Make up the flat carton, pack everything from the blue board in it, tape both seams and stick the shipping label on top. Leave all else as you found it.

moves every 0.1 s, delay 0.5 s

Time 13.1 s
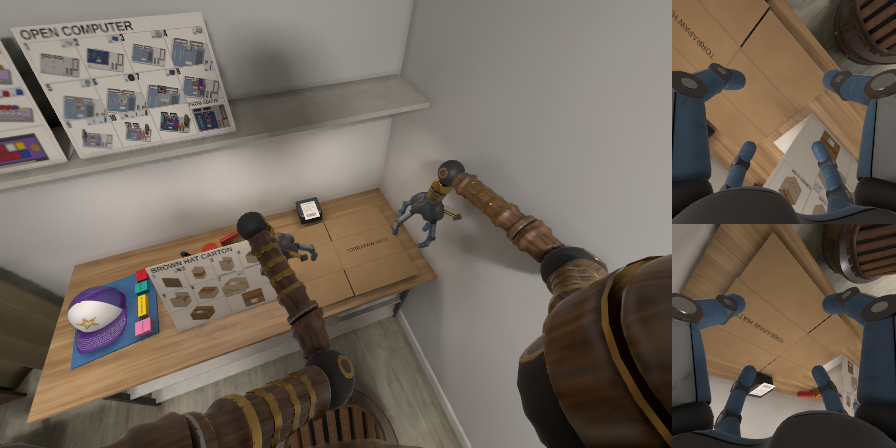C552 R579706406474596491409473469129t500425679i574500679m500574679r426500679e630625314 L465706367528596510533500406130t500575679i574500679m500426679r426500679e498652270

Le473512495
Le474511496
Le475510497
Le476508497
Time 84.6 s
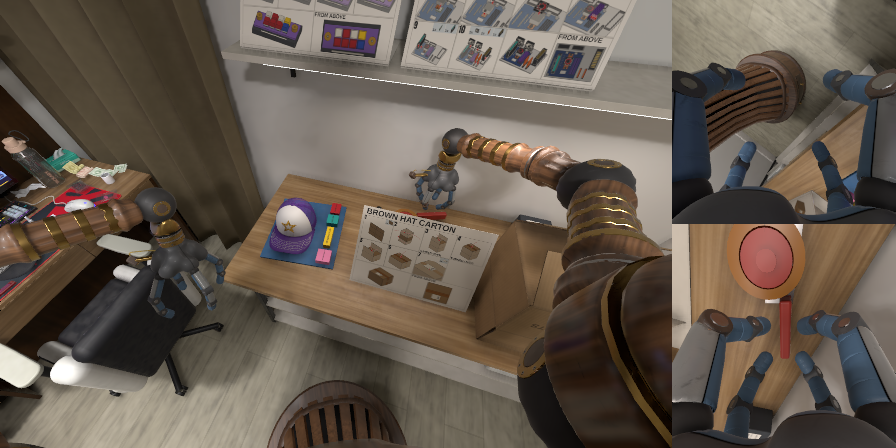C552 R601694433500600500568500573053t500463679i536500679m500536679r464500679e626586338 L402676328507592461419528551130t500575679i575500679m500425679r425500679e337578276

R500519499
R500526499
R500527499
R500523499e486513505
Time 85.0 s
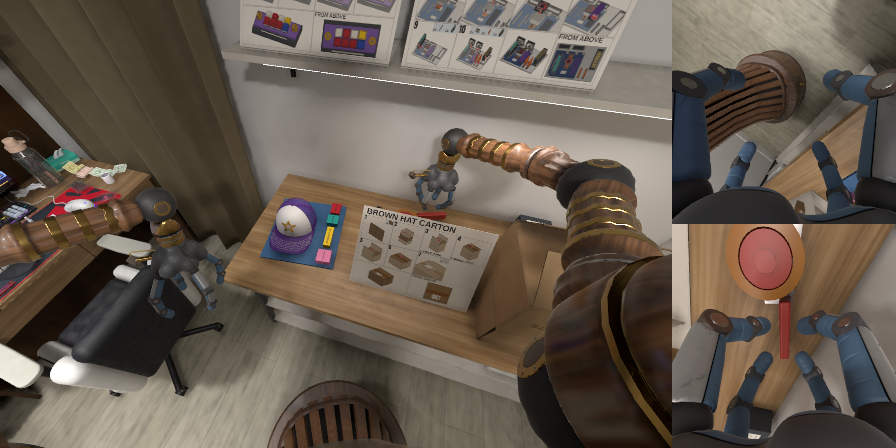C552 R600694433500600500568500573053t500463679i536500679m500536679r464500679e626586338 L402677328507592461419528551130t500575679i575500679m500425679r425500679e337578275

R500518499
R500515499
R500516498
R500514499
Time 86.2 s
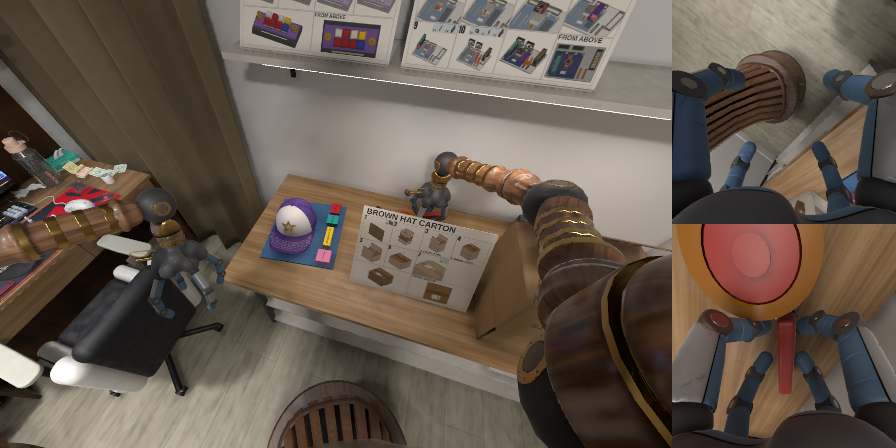C552 R601716433500600499568501573052t500464679i536500679m500536679r464500679e617600340 L402677328507592461419528551130t500575679i575500679m500425679r425500679e337578275

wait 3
Rt500505500i494500500m500495500r505500500
hold
Rt500505500i494500500m500495500r505500500
Rt500505500i494500499m500495500r505500500
Rt500505500i499500499m500495500r505500500
Rt500505500m500494500r505500500
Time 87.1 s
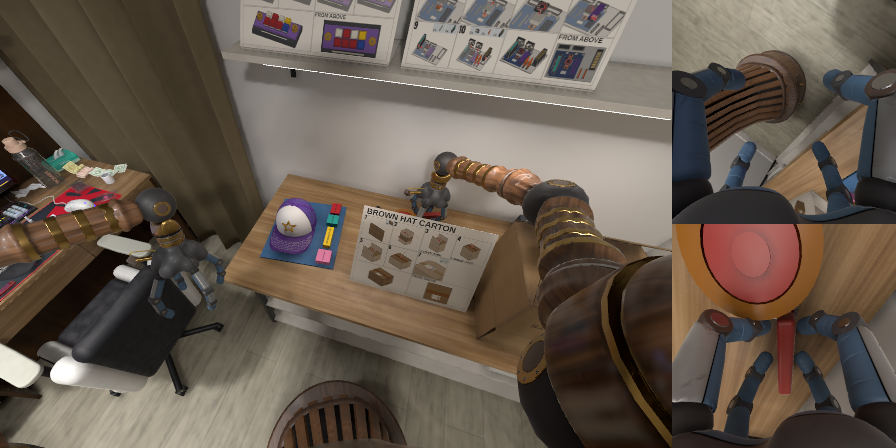C552 R601716433500600500568500573053t500464679i536500679m500536679r464500679e618600340 L402677328507592461419528551130t500575679i575500679m500425679r425500679e337578275

Rt500505500m500494500r506500500
Rt500504498i493499498m500493497r507500497
Rt500513493i479499490m499479488r520500489
Rt500521486i467500481m499467478r532500479
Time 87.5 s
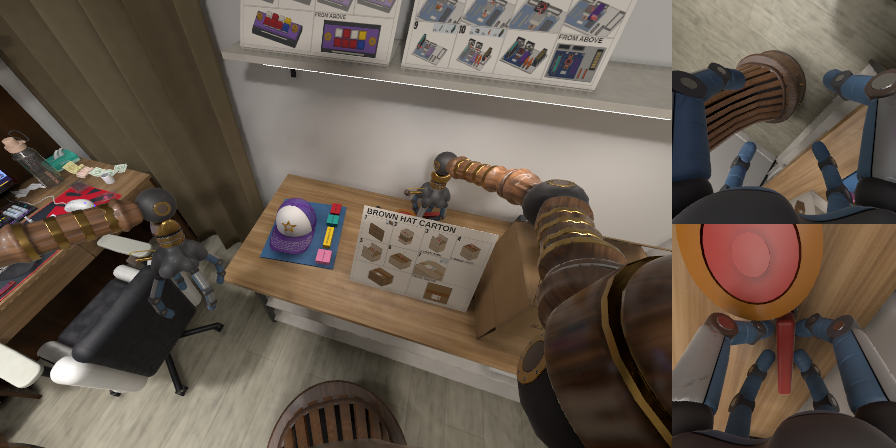C552 R601716433500600500568500573041t500470679i530500680m500530679r469500679e617600340 L402677328507592461419528551130t500575679i575500679m500425679r425500679e337578275

Rt500523485i466499479m498466477r533502478
Ri471495481m495469479r528505481
Ri475490484m490473482r523510485
Ri475488484
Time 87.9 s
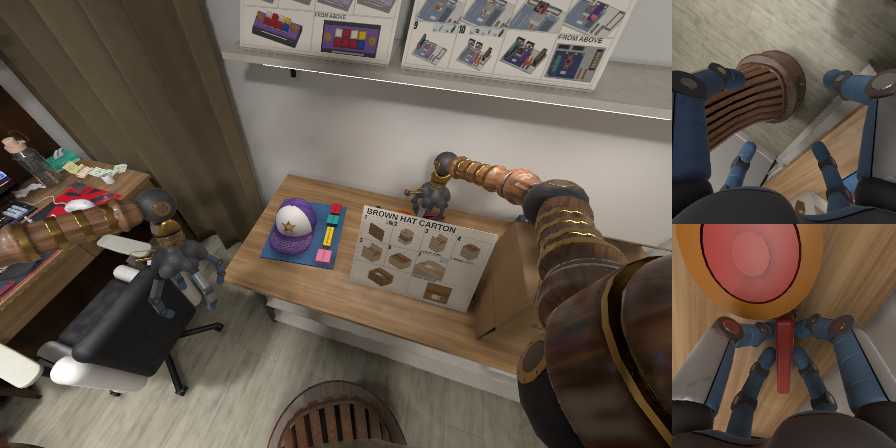C552 R601716433500600500568500573033t500474679i529500679m501527680r474500680e618600340 L402677328507592461419528551130t500575679i575500679m500425679r425500679e337578276

Rt500521487i475487484m490473482r523511485
Ri475486484m489473482r524512485
hold
Ri475484484m488473482r524514484
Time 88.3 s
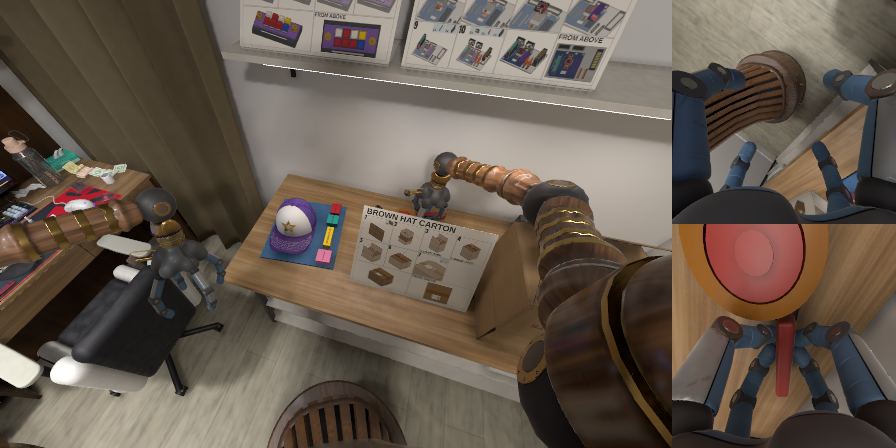C552 R601716433500600500568500573022t500478676i520507675m506520675r482494674e618600339 L402677327507592461419528551130t500575679i575500679m500425679r425500679e337578275

hold
Ri475482484m487473482r524515484
R500492499i475481484r524516484
R500481499
R500467498501500500500t501522486i475480483m486473482r524518483e511481500
R499455496502500500500t501523486i475479483m485473483r524519484e519472496
R498447494505500499500e525467492
R497449490508500498500t501523485i475477482m484474482r524520483e529467485
R496452487511500498500e531468480
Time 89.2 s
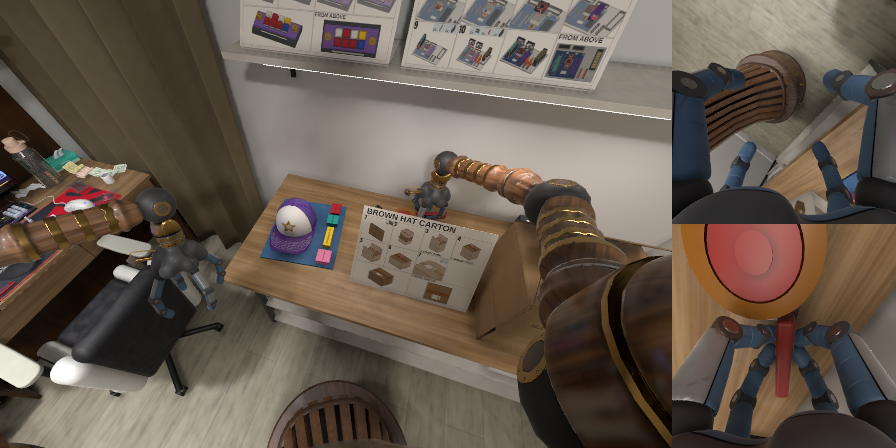C552 R601714433500600500568500573023t500477677i521506675m505520675r482494675e618599339 L402677327507592461419528551130t500575679i575500679m500425679r425500679e337578275

R496452484514500497500t501524484m482474482r524522483e531467477
R495449482515500497500t501524484e528466476
R493448480515500497500t501523485r524523483e525467475
R492449478515500497500t501523485m481474482e521472476
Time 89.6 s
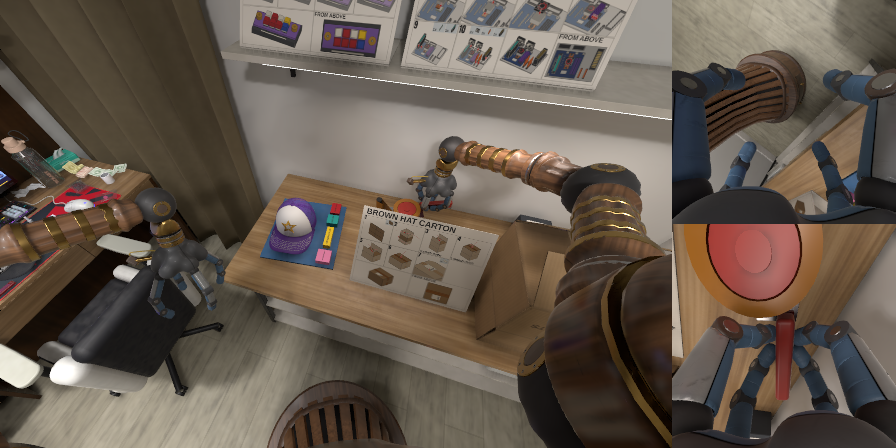C552 R600695431504600507568493573023t500477677i521505676m506519675r482494674e628587336 L402677327507592461419528551130t500575679i575500679m500425679r425500679e337578275

R491450476513500497500t501523485m480474482e518473476
R489450474511499498500t502523485e514473479
R488454471508499499500t502523485m479473482e511477481
R488453471507500499500t502523485e508474483
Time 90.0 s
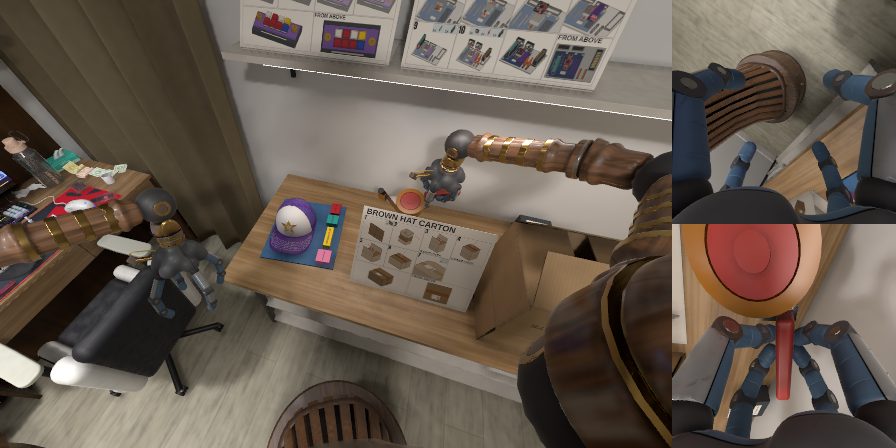C552 R598674426511595529567472569023t500477677i521505676m506519675r482494674e643571325 L402677328507592461419528551130t500575679i575500679m500425679r425500679e337578275

R487456469506500499500t502523485m478473482e506476484
R486454470506499499500t502523485i475478483e505475484
R483455473505497500500t502524485e505476484
R478456477505493502500t502524484m477473481e504480484
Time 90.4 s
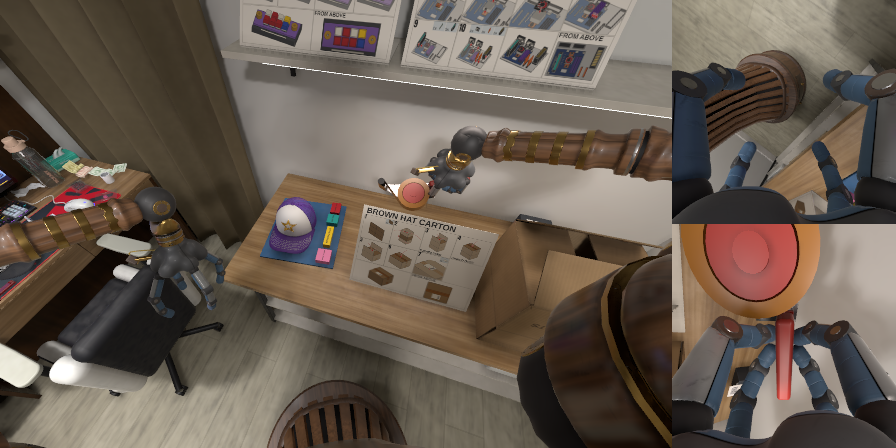C552 R594652416516587547564454562023t500477677i521505676m506520675r482495674e651557313 L402676328507592461419528551130t500575679i575500679m500425679r425500679e337578276

R471457484505487504500t502524484e505482482
R466459490505482505500t502524484e504483482
R463461494505478505500t502524484e504489483
R462462497506477505500t502524484e505494485
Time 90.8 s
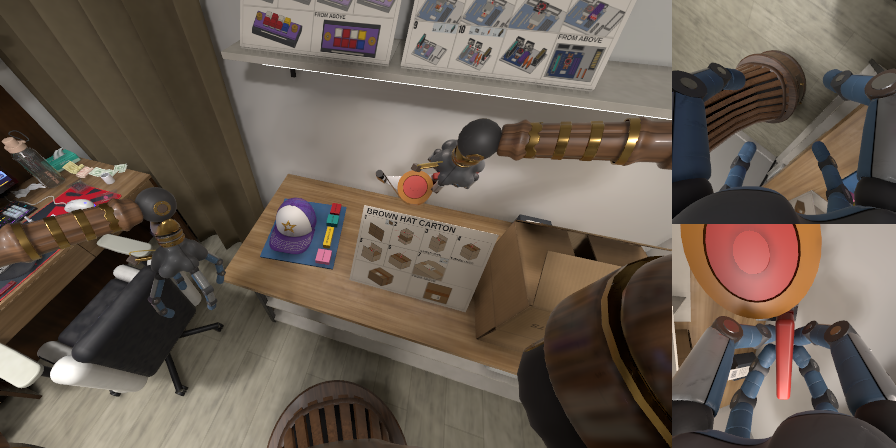C552 R588632403518581556562446558023t500477677i521505676m505520675r482495675e655545305 L402677328507592461419528551130t500575679i575500679m500425679r425500679e337578276

R461462498508477506500t502524484e504497487
R461463498508477506500t502524484i475478482r524522484e504498489
R462464498509478506500t502524484e503501492
R465465498509480505500t502524484e503501495
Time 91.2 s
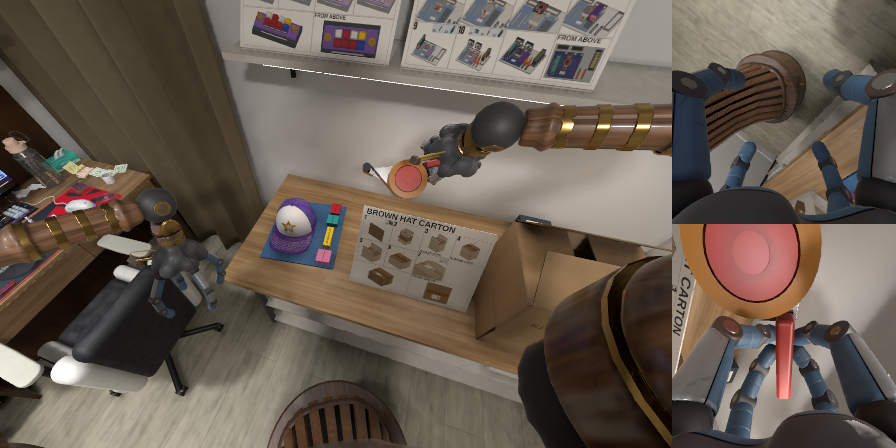C552 R574614398502576565550443565023t500477677i521505676m505520675r482495675e657536296 L402677328507592461419528551130t500575679i575500679m500425679r425500679e337578276

R472472498508484505500t502524484e501503499
R480480499506488504500t502524484
R490489500t502524484
R497495500501498502500t502524484
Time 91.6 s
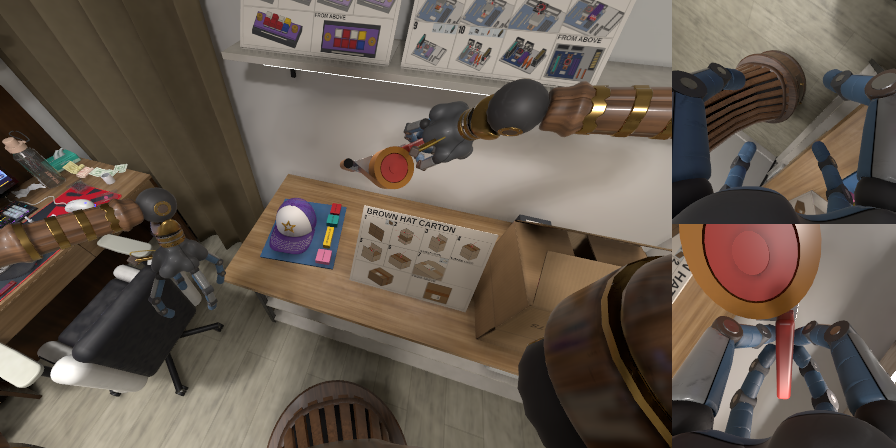C552 R556598397475568569530438572023t500477677i521505676m505520675r482495675e658532290 L402677328507592461419528551130t500575679i575500679m500425679r425500679e337578276

Rt502524483
Rt502524483
Rt502524484
R500498498499500502500t502524484
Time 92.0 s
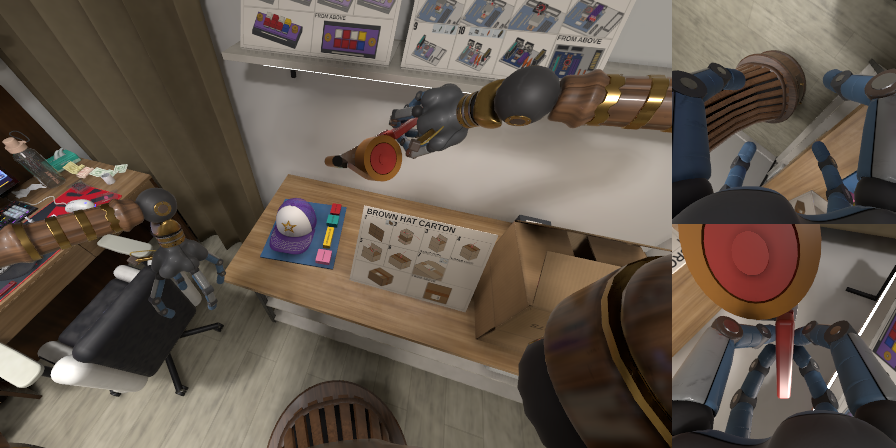C552 R545588397458560568517431570023t500477677i521505676m505520675r482495675e659532288 L402677328507592461419528551130t500575679i575500679m500425679r425500679e337578276

Rt503524484 B500499498
Rt503525484 B499497492
Rt503525484 B497494483
Rt503525484 B496490473
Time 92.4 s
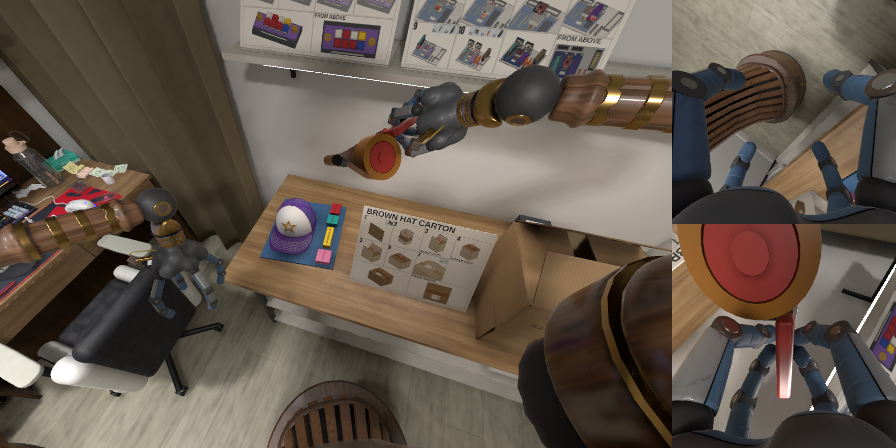C552 R544588397457559569517431570023t500477676i521505675m505520675r482495675e659533288 L402677328507592461419528551130t500575679i575500679m500425679r425500679e337578276

Rt503525484 B495487464
Rt503525484r523522484 B493484455
Rt503525484 B492481448
R502499498t503525483 B491478441
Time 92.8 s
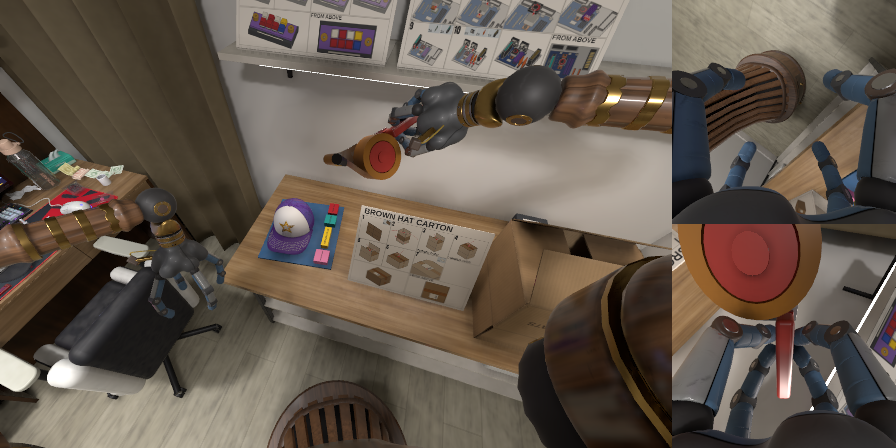C552 R545588397457559568518431570023t500477676i521505675m505520675r482495675e660533289 L402677328507592461419528551130t500575679i575500679m500425679r425500679e337578275

Rt503525483 B489477435
Rt503525483i474478482 B488475430
Rt503525483 B488474426
Rt503525483 B488473423
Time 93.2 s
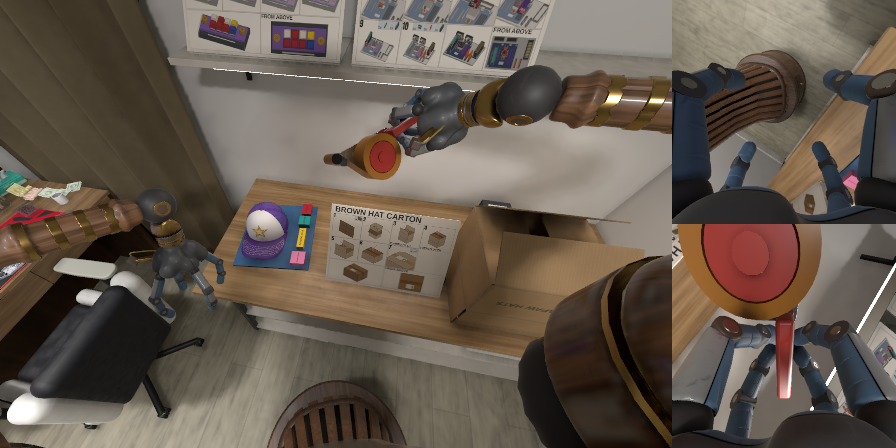C552 R545588397457559568518431570023t500477676i521505675m505520675r482495675e658533291 L402677328507592461419528551130t500575679i575500679m500425679r425500679e335578272

Rt503525483 B487472421
Rt503525483 B487472421
Rt503525483 B487472421
Rt503525483 B487472422
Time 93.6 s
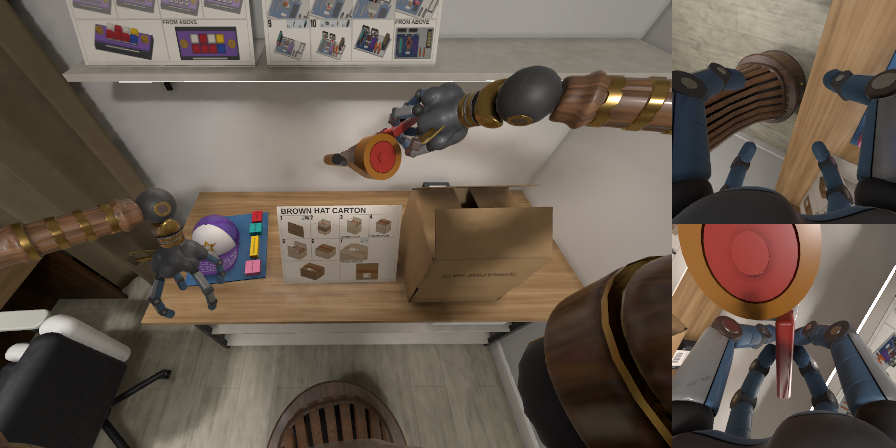C552 R545588397456558568518431570023t500477676i521505675m505520675r482495675e656533292 L402677328507592461419528551130t500575679i575500679m500425679r425500679e334578271

Rt503525482 B488473425
Rt503525482 B489475429
R498498498499500500500t503525483 B489477434
Rt503525483 B490479440
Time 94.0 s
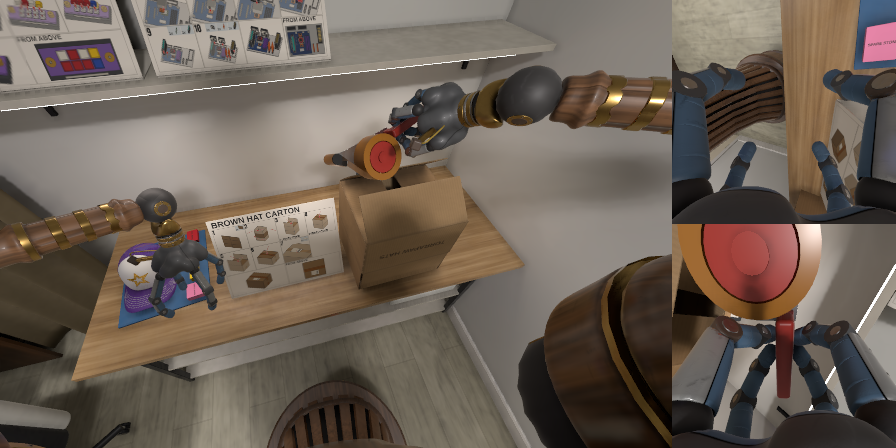C552 R545588397456558568518431570023t500477676i521505676m505520675r482495675e656533292 L402677328507592461419528551130t500575679i575500679m500425679r425500679e334578271

Rt503525483 B492481447
Rt503525483 B493484454
Rt503525483 B494487462
Rt503525483 B496489471
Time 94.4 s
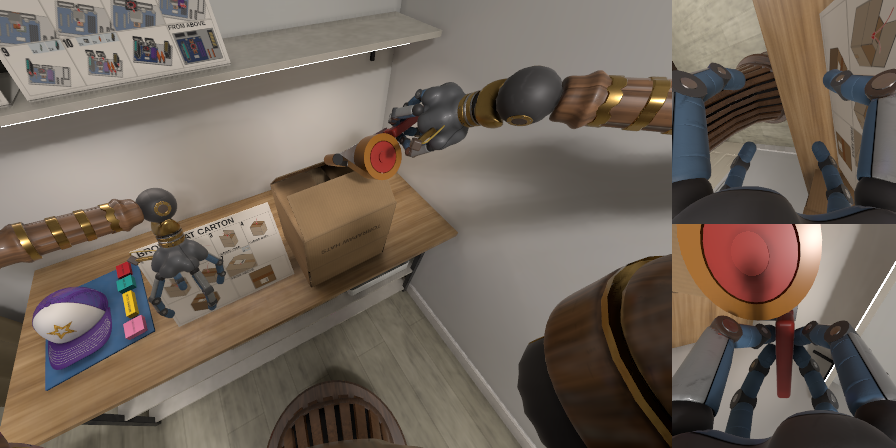C552 R544588397456558568518431570023t500477676i521505675m505520675r482495675e656533292 L401677328507592461419528551130t500575679i575500679m500425679r425500679e334578272

Rt503525483 B497492480
Rt503525483 B499496490
Rt503525483
Rt503525483
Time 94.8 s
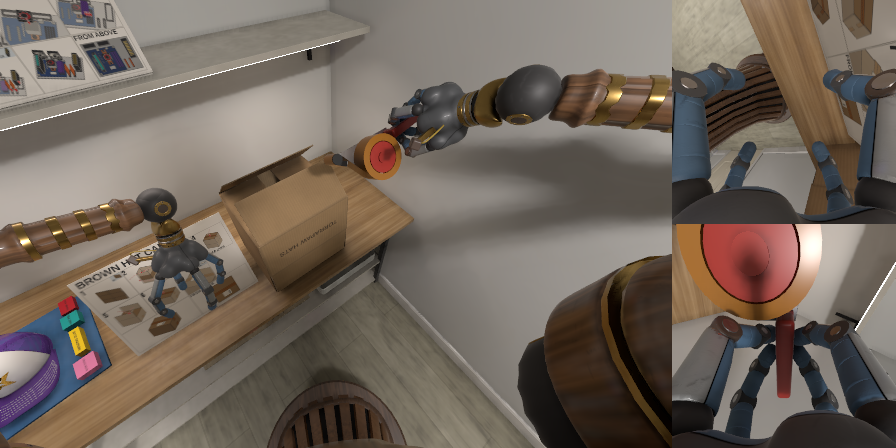C552 R544588397456559568518431571023t500477676i521505675m505520675r482495675e657533291 L401677328507592461419528551130t500575679i575500679m500425679r425500679e335578274

Rt503525483
Rt503525483
Rt503525483
Rt503525483i474478481
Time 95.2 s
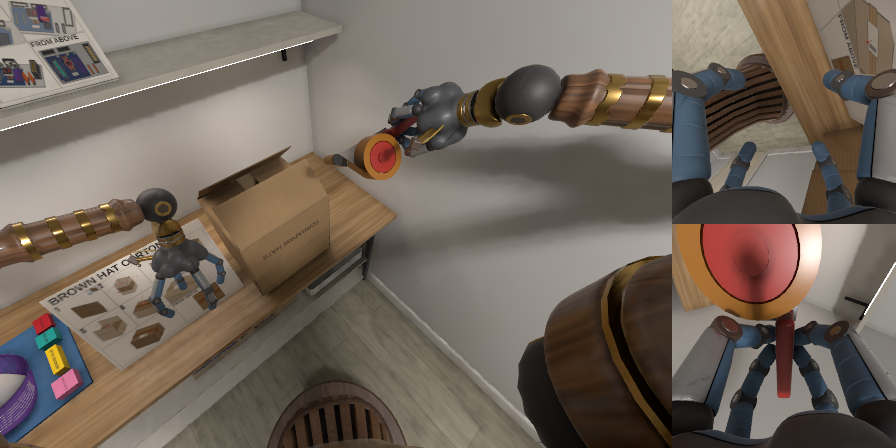C552 R544588397456559568518431570023t500477676i521505675m505520675r482495675e658533289 L401677328507592461418528551130t500575679i575500679m500425679r425500679e336578276

Rt503525483
Rt503525483
Rt503525483
Rt503525483
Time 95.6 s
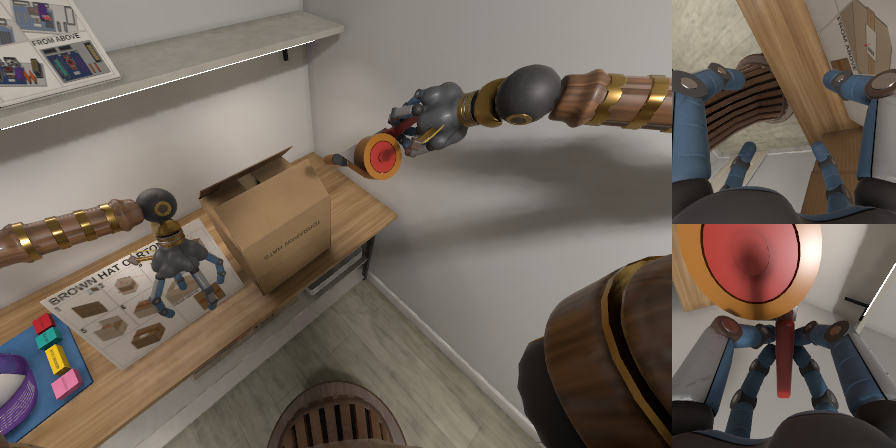C552 R545588397457559568517431570023t500477676i521505675m505520675r482495675e660533288 L402677328507592461419528551130t500575679i575500679m500425679r425500679e338578276

Rt503525483e501509504
Rt503525483e503523507
Rt503525483e504533509
Rt503525483e504539510
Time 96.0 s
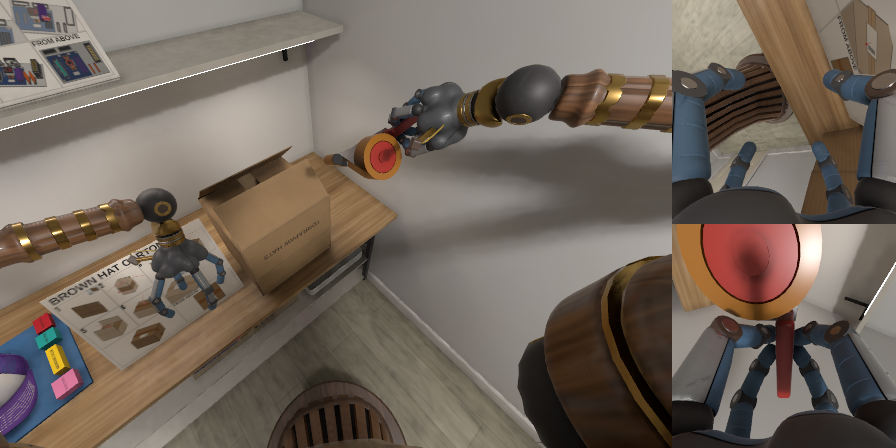C552 R544588397457559568517431571023t500477676i521505675m505520675r482495675e659533288 L402677328507592461419528551130t500575679i575500679m500425679r425500679e337578276

Rt503525483e502538510
Rt503525483e500537510
Rt503525483e499538510
Rt503525483e498539510
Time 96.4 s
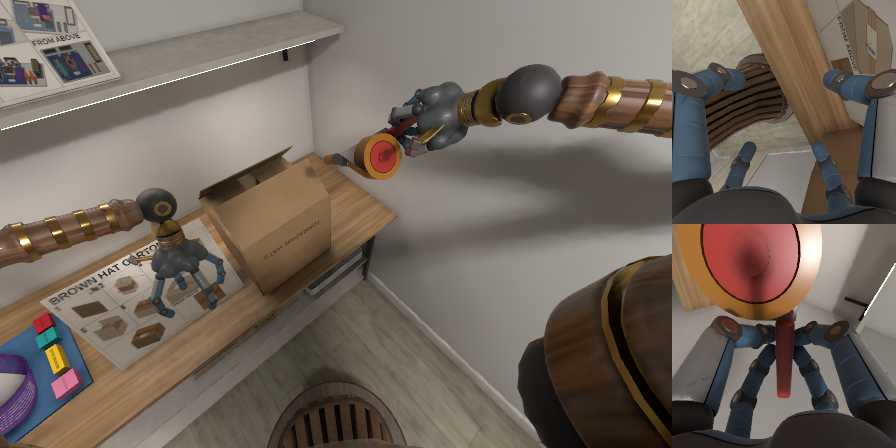C552 R545588397457559568517431571023t500477676i521505675m505520675r482495675e661537289 L402677328507592461419528551130t500575679i575500679m500425679r425500679e337578276

Rt503525483e496541511
Rt503525483e494540511
Rt503525483e491538512
Rt503525483e492537510
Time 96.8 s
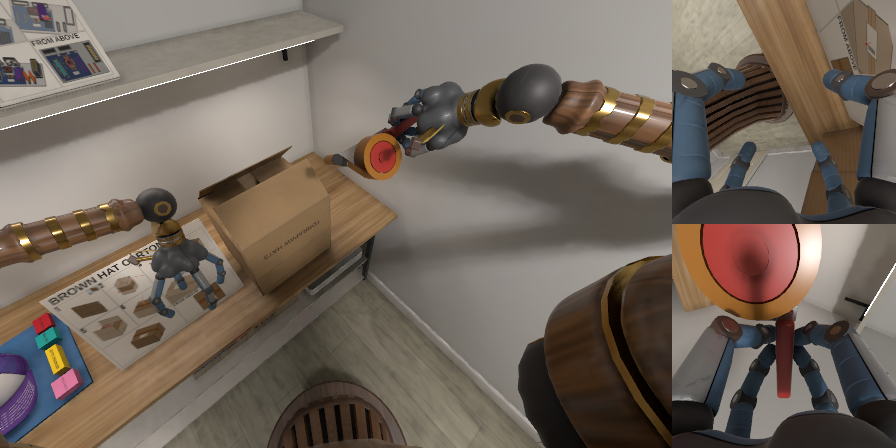C552 R544588397456559568517431571023t500477676i521505675m505520675r482495675e662554292 L402677328507592461419528551130t500575679i575500679m500425679r425500679e337578276

Rt503525483e489537511
Rt503525483e487536512
Rt503525483e485535512
Rt503525483e484535512
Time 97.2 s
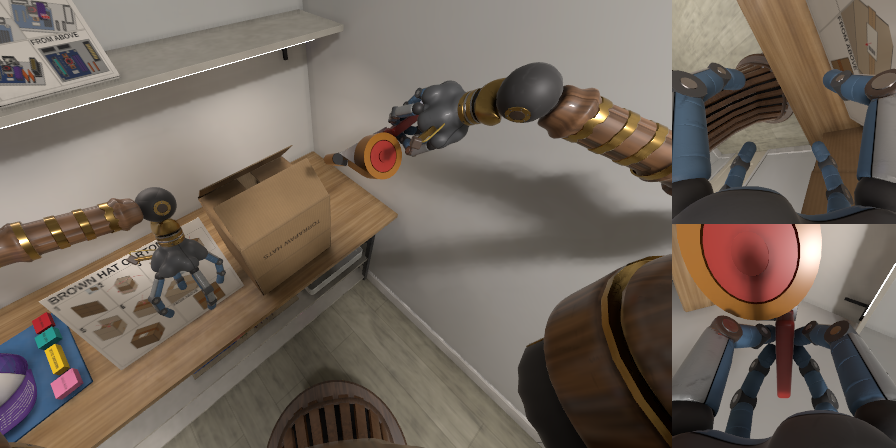C552 R545588397456559568517431571023t500477676i521505675m505520675r482495675e661571295 L402677328507592461419528551130t500575679i575500679m500425679r425500679e337579276

Rt503525483e482534512
Rt503525483e481532512
Rt503525483e481530511
Rt503525483e479530511
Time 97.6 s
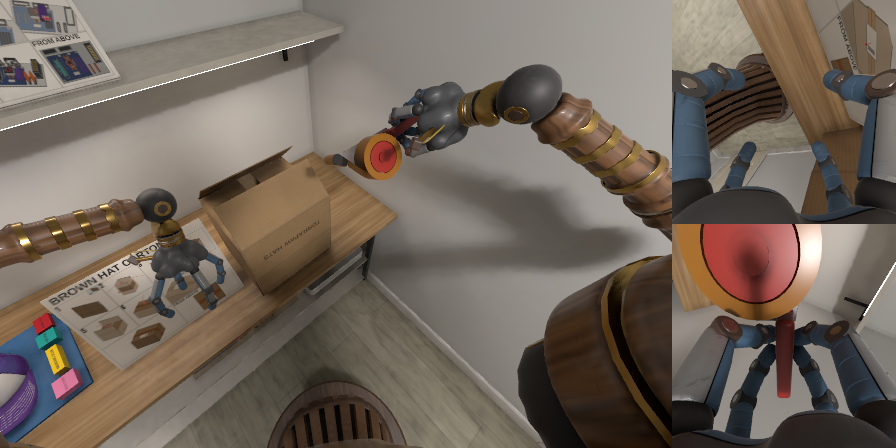C552 R545588397456559568517431571023t500477676i521505675m505520675r482495675e657587299 L402677328507592461419528551130t500575679i575500679m500425679r425500679e337578276

Rt503525483e478529511
Rt503525483e477527512
Rt503525483e476526511
Rt503525484e475524511
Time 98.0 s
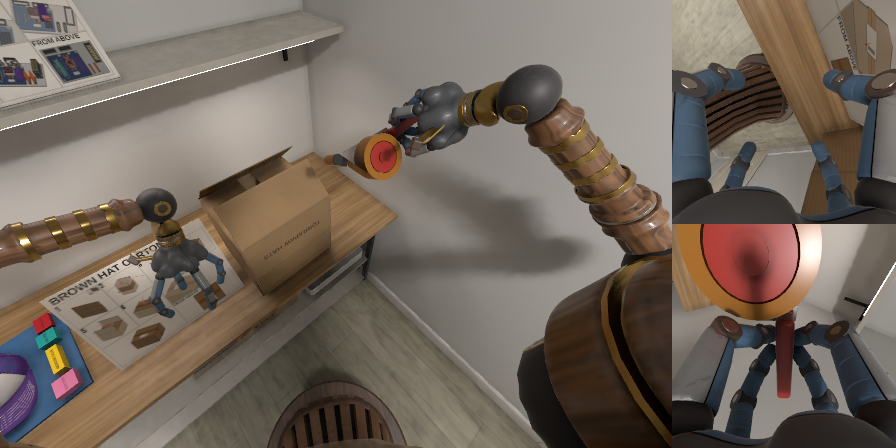C552 R545588397456559568517431571023t500477676i521505675m505520675r482495675e650602303 L402677328507592461419528551130t500575679i575500679m500425679r425500679e337578276

Rt503525484e475523511
Rt503525483e475522511
Rt503525483e474520510
Rt503525483e474518509
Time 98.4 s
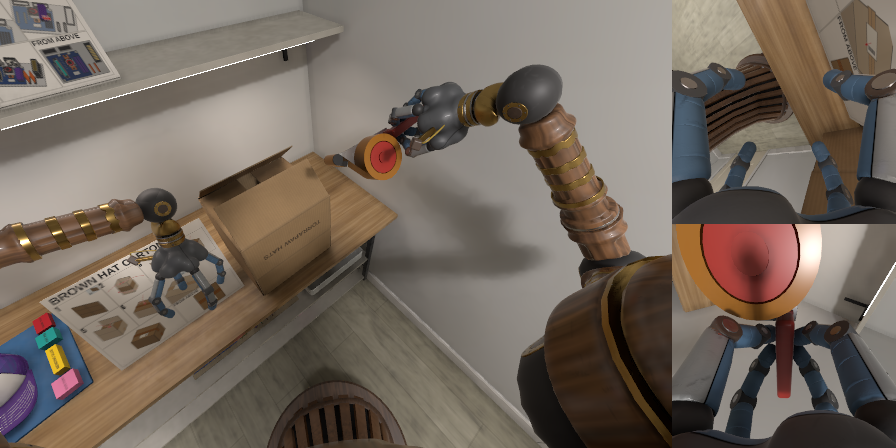C552 R545588397456559568517431571023t500477676i521505675m505520675r482495675e641615307 L402677328507592461419528551130t500575679i575500679m500425679r425500679e337578276

Rt503525483e479514508
Rt503525483
Rt503525483
Rt503525483
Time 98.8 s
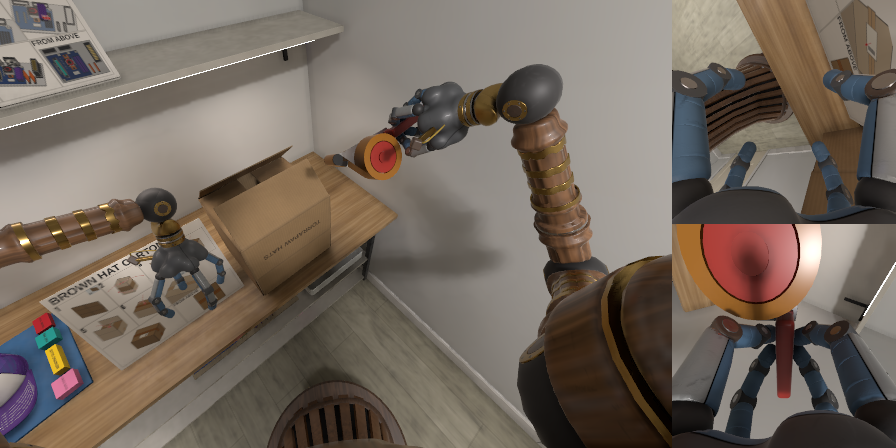C552 R545588397456559568517431571023t500477676i521505675m505520675r482495675e631626311 L402677328507592461419528551130t500575679i575500679m500425679r425500679e337578276

R501498498t503525483
Rt503525483
R500498500500500501500t503525483 L501498500t500503500i503500500m500497500r497500499
R495496507504497500500t503525484 L502489503501499501500t500508500i509500500m500491500r492500499
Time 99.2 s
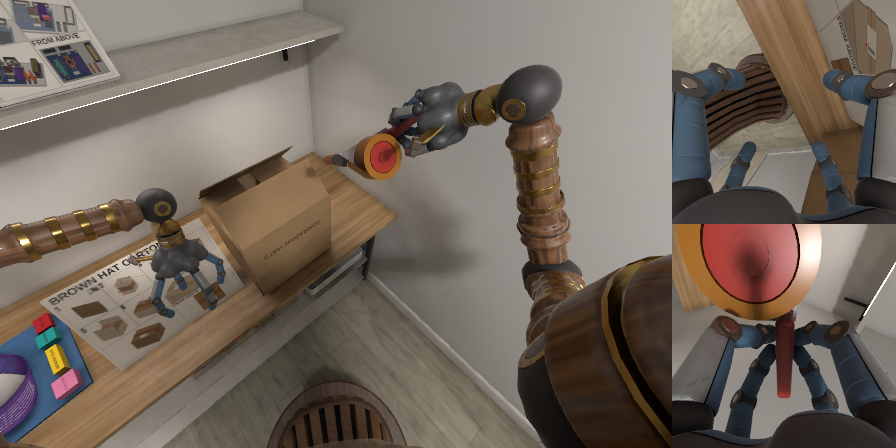C552 R545588397456559568517431571023t500477676i521505675m505520675r482495675e623632314 L402677328507592461419528551130t500575679i575500679m500425679r425500679e338578276

R489494517508493498500t503525484 L504478507502497502500t500512500i512500500m500487500r488500500
R484492527513490496500t503525483 L507465512503496502500i510500500
R479490534517489496500t503525483 L509457516504495502500e502476509
R476488539520488495500t503525483 L510452518504494503500e503471511
R475488540522488494500t503525483e494502505 L510450518504494503500e505471512
R475487540522489494500t503525483e488501508 L511450518504494502500e506472512
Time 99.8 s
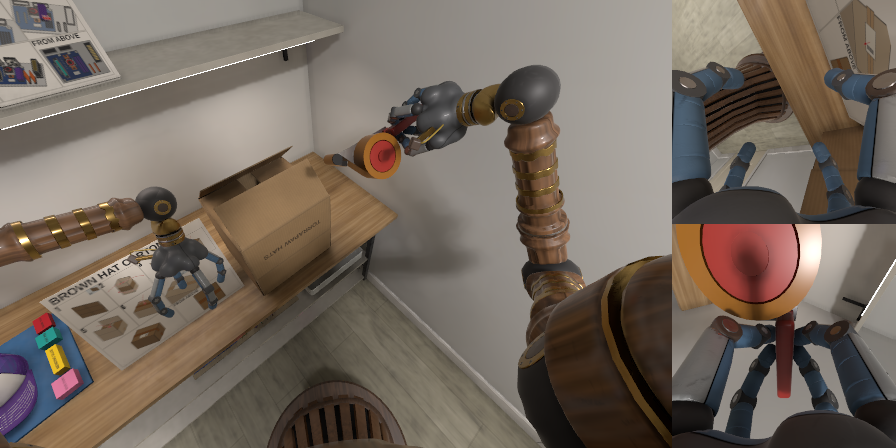C552 R544587399456557569516429569023t500477676i521505675m505520675r482495675e622632314 L402675329507592462418527551137t500579679i578500679m500422679r422500679e337577276

R475487540523490494500t503525483e485501510 L511449518504494502500e507471512
R474488540524491495500t503525483e487500511 L510450519504494503500e508472512
R475488541524492494500t503525483 L510450519504493502500e510472513
R475488541524494494500t503525483 L511450519504493502500e510474512
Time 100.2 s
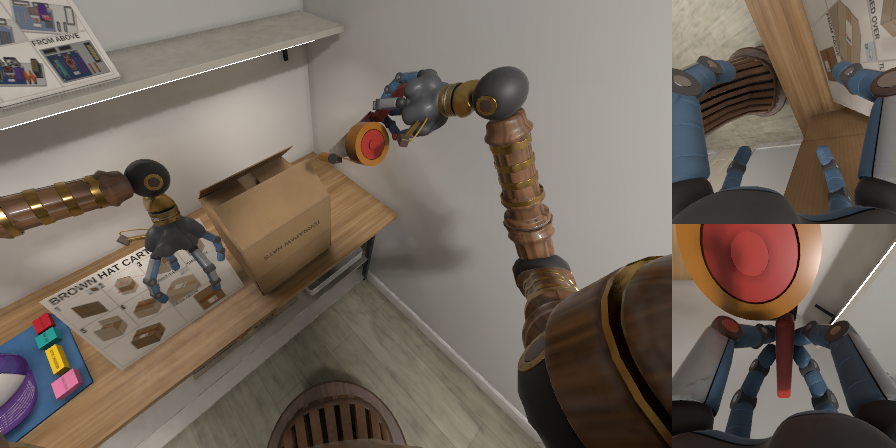C552 R534583414448544573498414551023t500477676i521505675m505520675r482495675e619632317 L406657336506594468413521545156t500588679i588500679m500412679r413500679e338566279

R477491540523495495500t503525484 L510450519505494502500e511473511
R483507537517496499500t503525483 L512454523505493502500e514474515
R492524533510498505500t503525483 L515460528506492502500e518476520
R503540523500500510500t503525483 L520476536507491502500e521486527
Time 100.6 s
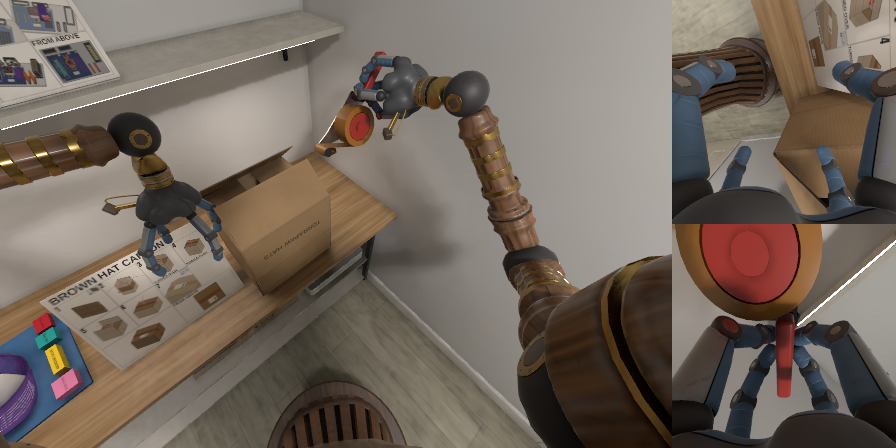C552 R523578433440525576482403518023t500477676i521505675m505520675r482495675e614631321 L410635345504597475409514538156t500588679i588500679m500412679r413500679e341553283

R511548514492501512500t503525483 L524491543507490503500e524495533
R514552510489500513500t503525483 L525501546508490502500e526501536
R514552510489500513500t503525484 L523508545508490502500e525503533
R514550510489501513500t503525484 L518523535507492502500e519511527
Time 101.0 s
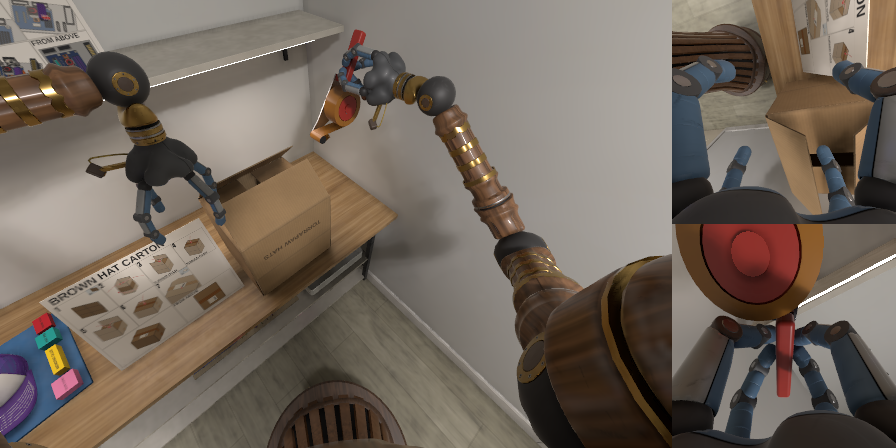C552 R513576452434506575474405485023t500477676i521505675m505520676r481495675e610629327 L415614354503598482405508529156t500588679i588500679m500412679r413500679e345540287

R512550509488500513500t503525484 L512537523506495501500e512521521
R508551506488500513500t503525484 L505542511504497500500e505524513
R505552503488500512500t503525483 L500540502
R501553500488500512500t503525484 L498535498
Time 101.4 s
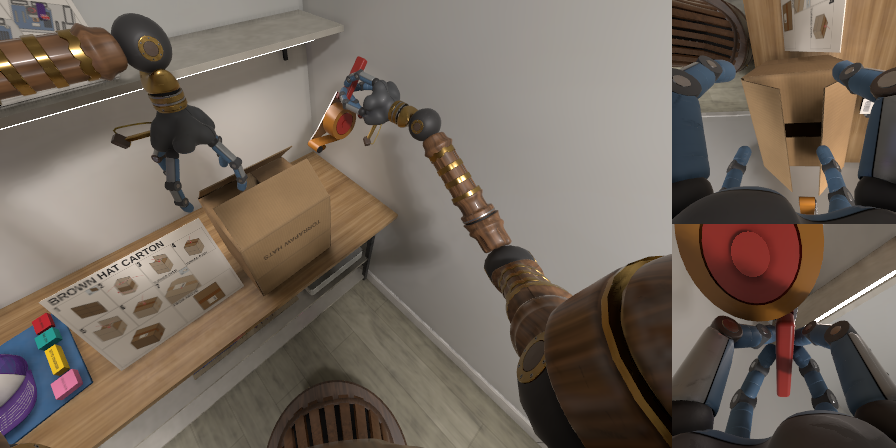C552 R516597460433501575490401492023t500477676i521505675m505520676r481495675e606637322 L425608373501600493401502515156t500588679i588500679m500412679r413500679e355535299

R500552499489501513500t503525484 L499529497
R499551498489501512500t503525484r523522484e479513494 L499528497m500501500e502516505
R499548499489500511500t503525484e482509497 L500528498e503515506
R500537499492500509500t503525483e485506500 L500527499e503516506
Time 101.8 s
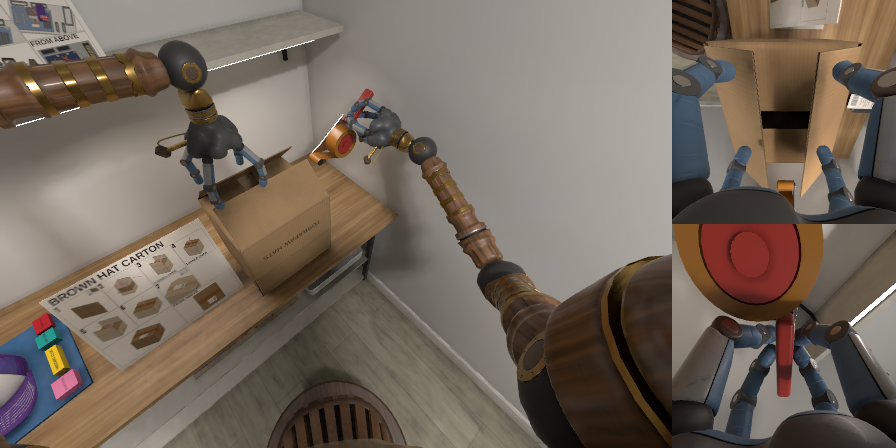C552 R521620465434500575510401509023t500477676i521505675m505520676r481495675e602645315 L431622385500600499400500506156t500588679i588500679m500412679r413500679e361541307

R499526498494500507500t503525484 L500524499r501500500
R500511499t503525484 L499515498
R500503498t503524484m477472480 L499507498
Rt503525484 Li500498500
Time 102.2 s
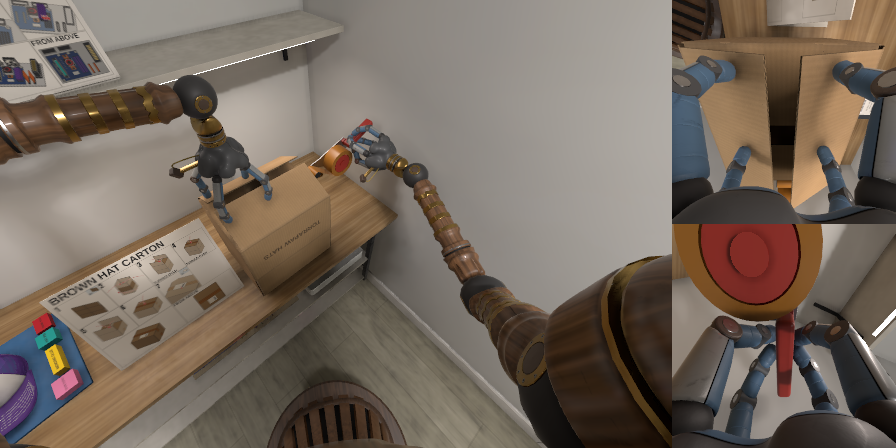C552 R522645465434501575528407525023t500477676i521505675m505520676r482495675e593653311 L431635385500600500400500506157t500588679i588500679m500411679r412500679e360549309

Rt503525484 L500503498r499502500
R500498500499500501500t503525484 L500503498i500498500
Rt503524484
R498498497t503524484
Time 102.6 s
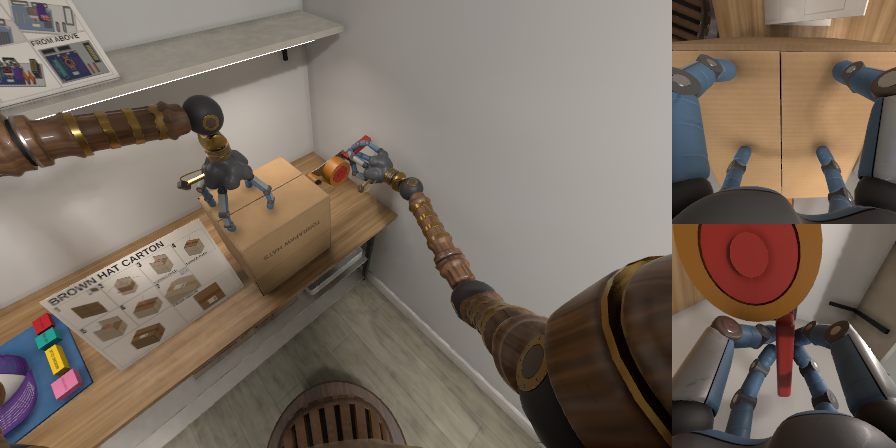C552 R521657465433500574537413533023t500477676i521505675m505520676r482495675e588655309 L431644385500600501400500506156t500588679i588501679m500412679r413499679e360554310

R495498493499501501500t503525484 Lr499502500
R492499490t503525484 Li500497500r499503500
R491498490500500502500t503524484
R492499491t503524484 Li500497501
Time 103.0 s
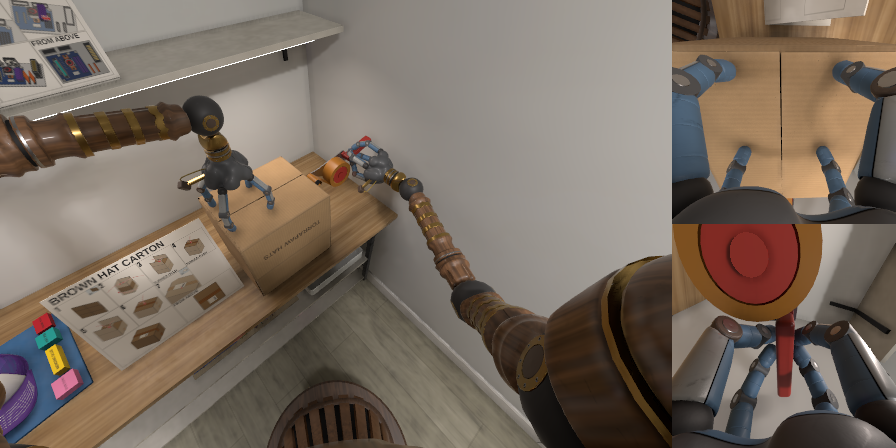C552 R521657465433500575537413533023t500477676i521505675m505520676r481495675e588655310 L431644386500600501400500506156t500588679i588501679m500412679r412499679e360554310

R491499491t503524484 Li500497501r500503501
R493499493t503524484
Rt503524484
Rt503524484
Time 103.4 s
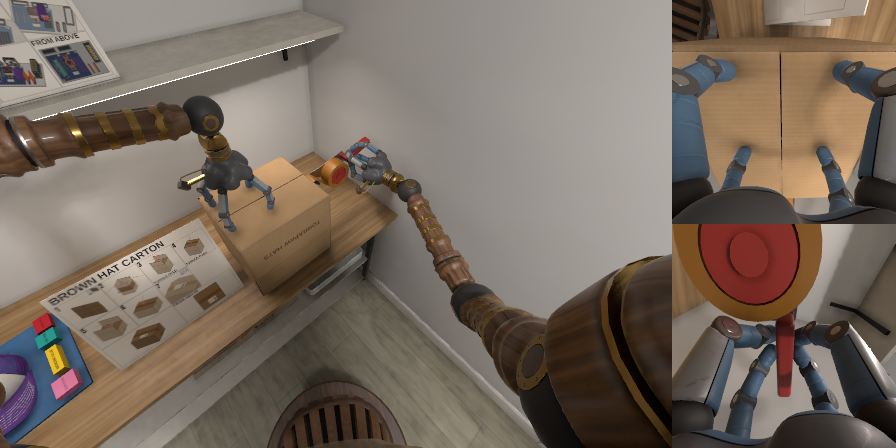C552 R519658463434501575537413533023t500477676i521505675m505520676r481495675e588657308 L431644385500600501400500507156t500588679i588501678m500412679r412499678e360554310

Rt503524484
R498498497t503524484 Lr499502500
R498495497t503524484
R498489497t503524484
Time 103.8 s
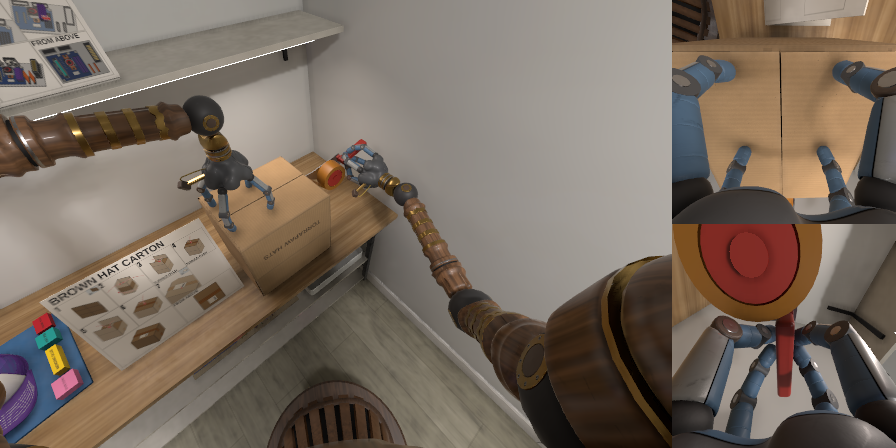C552 R516658460434500575538413533023t500477676i521505675m505520676r481495675e586659305 L431644385500600501400500507156t500588679i588500679m500412679r412500679e360554310

R498483497t503524484
R498481497499500501500t503524484e509493506
R497480498t503524484e510493507
R498481498t503524484e508494507
R498480497500499500500t503524484
R498478497502499498500t503524484 Lr499501500
